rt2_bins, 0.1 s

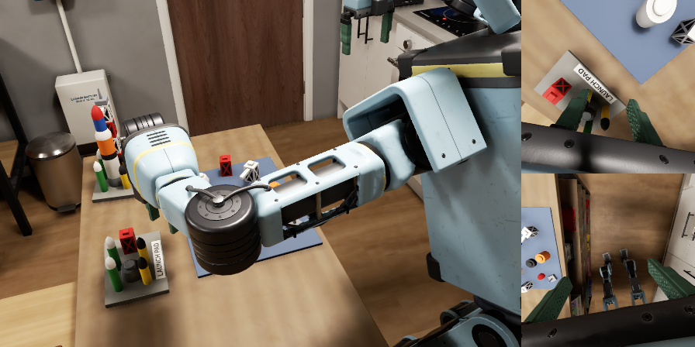R 432 2 344, 0 0 -100, 0 -100 0, 110. L 366 590 124, -1 2 -100, -95 -31 0, 56. Base. Camera -395 772 768, 71 -39 -58, -52 -85 -6

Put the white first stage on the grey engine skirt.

0 128 128 128 128 128 128 0 128 110 126 128 127 130 126 128 128 128
